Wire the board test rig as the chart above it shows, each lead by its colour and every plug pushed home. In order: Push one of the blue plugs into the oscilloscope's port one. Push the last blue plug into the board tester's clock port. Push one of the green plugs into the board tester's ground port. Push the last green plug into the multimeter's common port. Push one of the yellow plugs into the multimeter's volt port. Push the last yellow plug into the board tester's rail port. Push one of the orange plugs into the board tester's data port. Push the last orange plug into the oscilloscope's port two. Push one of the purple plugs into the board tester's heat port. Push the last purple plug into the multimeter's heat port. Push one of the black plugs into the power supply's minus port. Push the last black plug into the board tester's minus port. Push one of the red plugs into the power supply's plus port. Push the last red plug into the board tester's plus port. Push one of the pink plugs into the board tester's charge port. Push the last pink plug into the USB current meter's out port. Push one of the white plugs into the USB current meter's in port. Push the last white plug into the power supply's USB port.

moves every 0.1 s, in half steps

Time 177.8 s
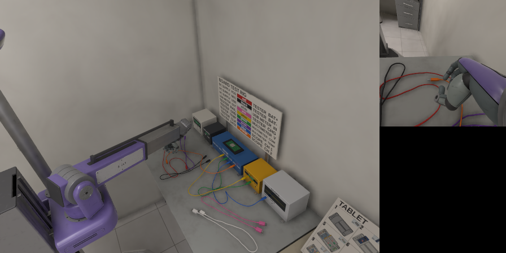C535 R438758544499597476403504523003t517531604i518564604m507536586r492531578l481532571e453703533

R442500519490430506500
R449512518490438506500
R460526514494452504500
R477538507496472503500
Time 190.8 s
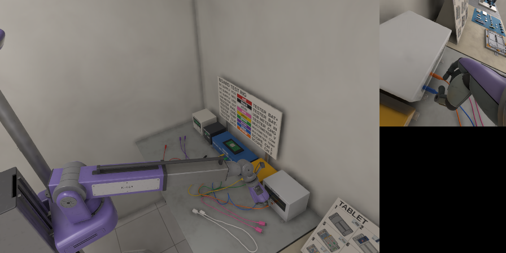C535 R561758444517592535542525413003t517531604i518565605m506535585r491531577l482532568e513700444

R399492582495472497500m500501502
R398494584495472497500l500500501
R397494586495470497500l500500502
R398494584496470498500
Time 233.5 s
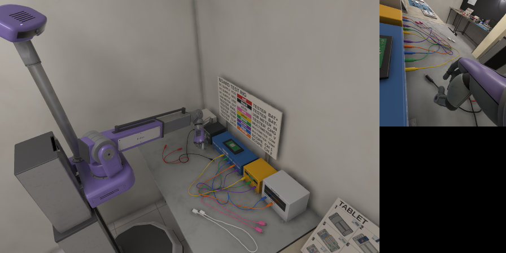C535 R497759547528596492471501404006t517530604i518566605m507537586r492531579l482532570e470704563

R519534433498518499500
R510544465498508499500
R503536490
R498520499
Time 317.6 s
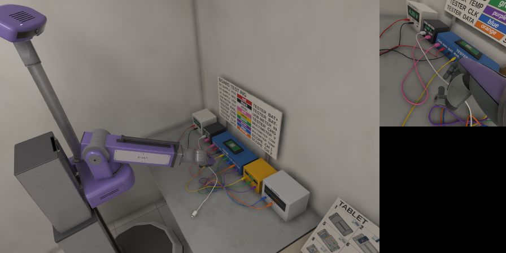C535 R489758506475596515561503579007t517530604i518567605m507536586r492531578l482532570e464701473

R447498393502424501500
R457500395499424502500
R471500398499424502500
R481500400499422502500
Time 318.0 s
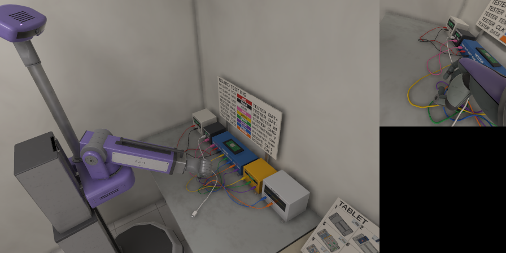C535 R481758486472596503516502599007t517530604i518567605m507536586r492531578l482532570e470701458

R488500401499422502500
R489500402498422504500
R488500399498422504500
R488500401498422504500
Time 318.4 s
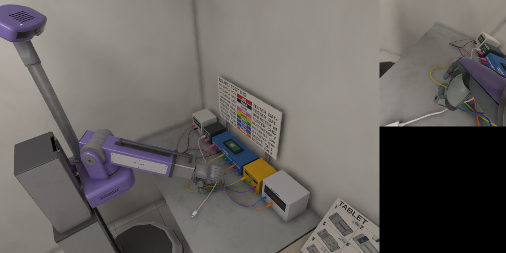C535 R479758466474596490466500594007t517530604i518567605m507536586r492531578l482532570e481702449

R488498401498424504500
R488498404496426503500
R490508413496434503500
R492522429496446503500
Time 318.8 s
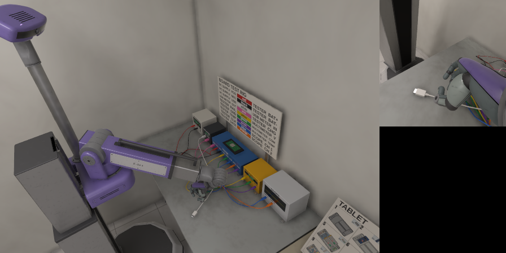C535 R477759448481596480428500569007t517530604i518567605m507536586r492531578l482532570e486703445

R495536455496464503500
R497544479497482501500
R500536496
hold
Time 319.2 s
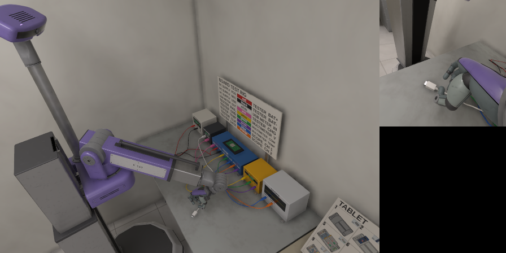C535 R477766444483596477420500560007t517530604i518567605m507536586r492531578l482532570e487710444

R500504500
hold
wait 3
R499498502
hold
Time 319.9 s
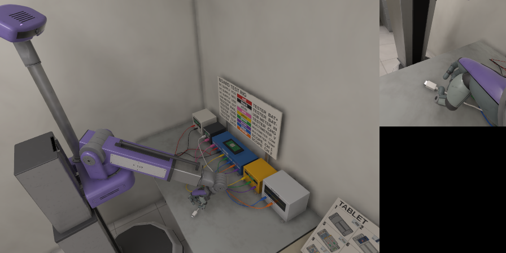C535 R477766444483596477420500560007t517530604i518567605m507536586r492531578l482532570e487710444

R499500502
hold
hold
hold
R492514489t500498500i499501500
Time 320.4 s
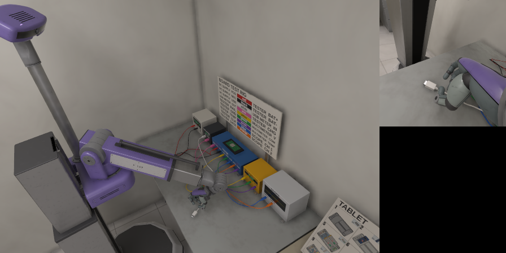C535 R477767444483596477420500560007t517530604i518567605m507536586r492531578l482532570e487710445

R485530480
R484540477500498500500
R490538484
R493532492
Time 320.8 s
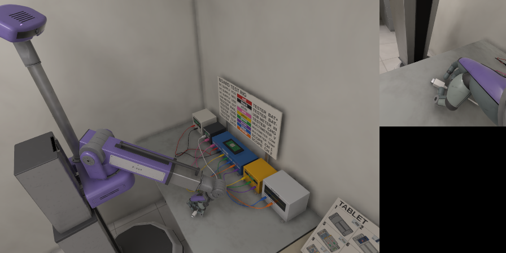C535 R475774440483596477420500560009t518528604i518567605m507536586r492531578l482532570e485716442

R497524496
R498514499
hold
R500500500
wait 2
Rt500503500i500497500
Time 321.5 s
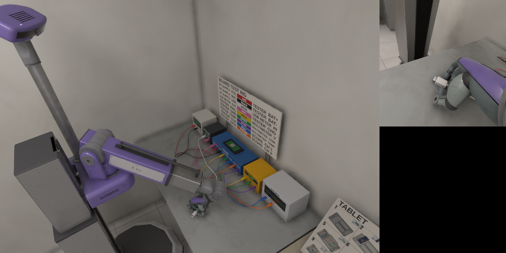C535 R474777440483596477420500560009t518528604i518567605m507536586r492531578l482532570e485719442

R500498500t500505500i501496500
Ri501496500
Rt500503500i501495499
Rt500502500i500495499
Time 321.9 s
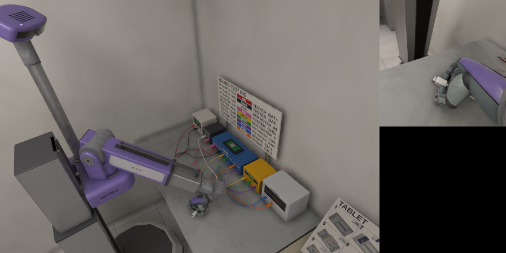C535 R474777440483596477420500560002t518532604i519562605m507536586r492531578l482532570e485719442

Rt500501500i499500500
Rt501505497i501494497m500499499r500499498l501500499
Rt502513492i503486491m500498496r500499496l501499496
Rt502518489i504480486
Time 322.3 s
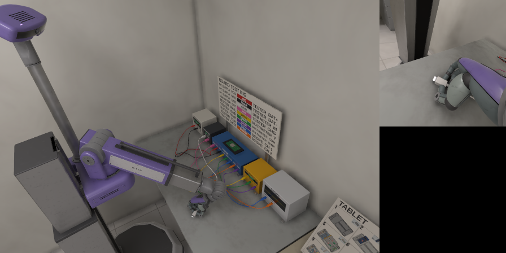C535 R474777440483596477420500560000t518533603i519560603m507535584r492531576l482532568e485719442

Ri504483488m500498496r500499496l502499496
Rt502521488i503482488m500498496r500499496l502500496
Rt502522487m500498496r500499496l502500496
Ri504482488m500499496r500499496l501499496
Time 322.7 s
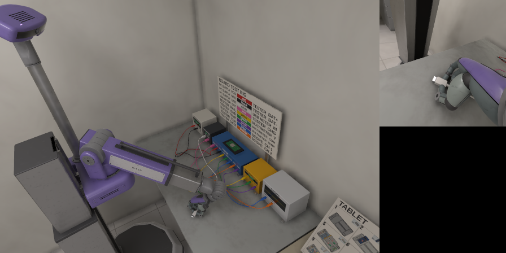C535 R474776440483596477420500560000t518534604i519559603m507533579r492530572l484531563e485719442

R500486500m500499496r500499496l500499496
R500464500t503521486m500499496r500499496
R500434500m500499496r500499496l500500498
R499410502m500499496r500499496l500501498
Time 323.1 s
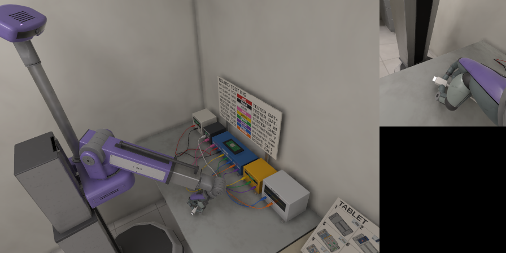C535 R475768440483596477420500560000t518534605i519560604m507532574r492528568l483530559e485713442

R500412524500516500500
R499436562498542499500
R501466596498564499500m500501498r500501497l501500499
R501488614497574501500
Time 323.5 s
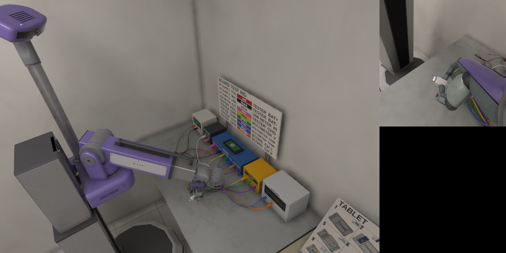C535 R474757453478596481440502580000t518534605i519560604m507532572r492528565l483531557e482702445

R502498621500578500500
R499500622500578500500
R501500623501580498500
R507500621501580498500
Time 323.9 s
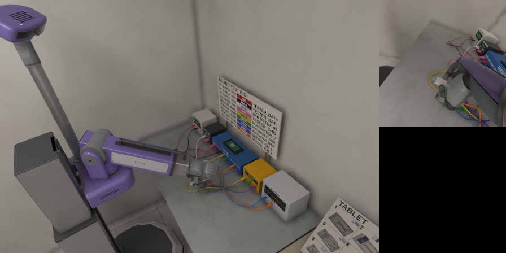C535 R475757477471595493487504599000t518534605i519560604m507532571r493529564l484531556e474701453

R520502620501580498500
R540500621501578498500
R554500623501576498500
R559500623501574498500t502521485m500500499l500500501
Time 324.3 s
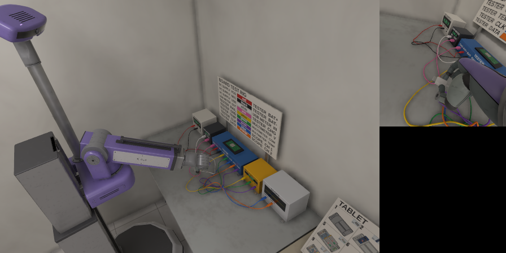C535 R482757501470595506537506593000t518534605i519560604m507532571r493529564l484531556e467700466

R555502626501572498500
R546500631501570498500
R534500634501570498500
R517500637501570498500
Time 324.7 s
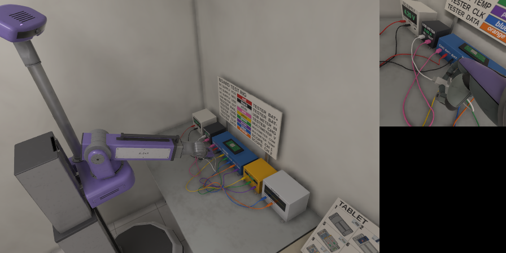C535 R491758526475595517574507567000t517534605i519560604m507532570r492529564l483531557e464700486

R499500632501570498500
R481500624501568498500
R465498614501568498500
R450498600502568501500
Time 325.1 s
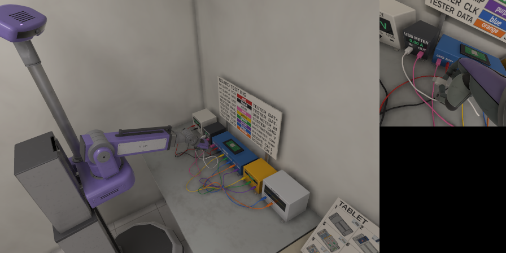C535 R487758549485596525596508527000t517535605i519560604m507532570r492529564l483531557e452700509

R439498586502568501500
R435500575502572501500t503521484i504481488
R439500573500576500500
R455498585500578500500
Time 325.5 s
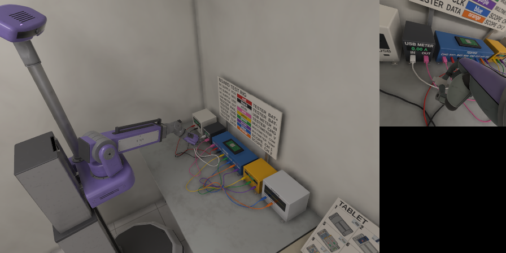C535 R476758565498595530598509480000t517535605i519560604m507532570r492529564l483531557e436700530

R476498602502578501500
R491500616502578501500
R496500620501580503500
R498500621501578503500
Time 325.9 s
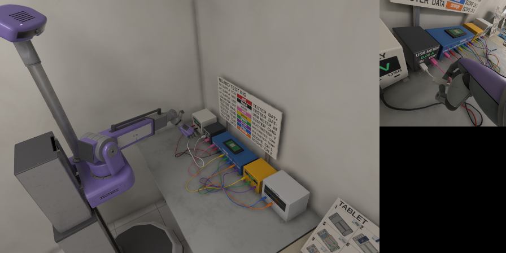C535 R474758587513595528574509433000t517535605i519560605m507532570r492529564l483531557e432701563

R499502619503574504500
R509522597502558501500
R517542570502540501500
R523550540
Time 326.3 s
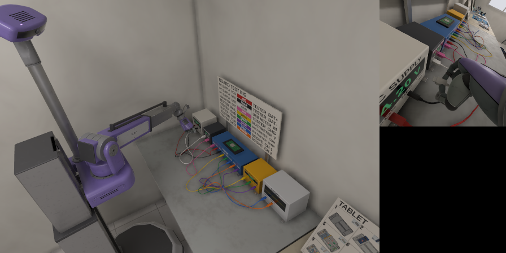C535 R476763604522595522546510412000t517535605i519560605m507532570r492529564l483531557e438706592

R522546519501506503500
R513528504
hold
hold
hold
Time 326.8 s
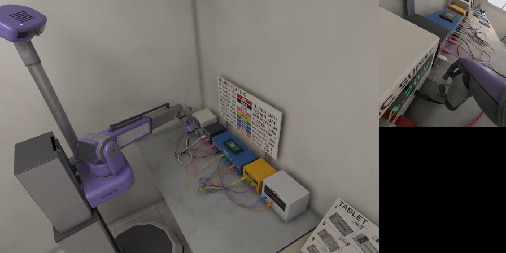C535 R478768606521595522545511411000t517535605i519560605m507532570r492529564l483531557e441711596

hold
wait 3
R506498501502506496500
R511500505503512495500
R514502507503512495500
